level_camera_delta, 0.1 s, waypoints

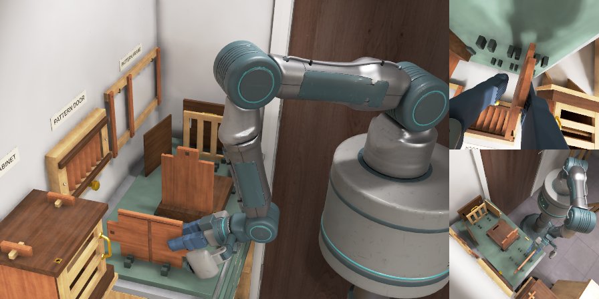R -84 866 959, -84 50 21, -24 0 -97, 30. Base. Camera 967, 2 52 85, 100 -5 0

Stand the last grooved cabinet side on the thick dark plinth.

R499500500500500500470 B500500500
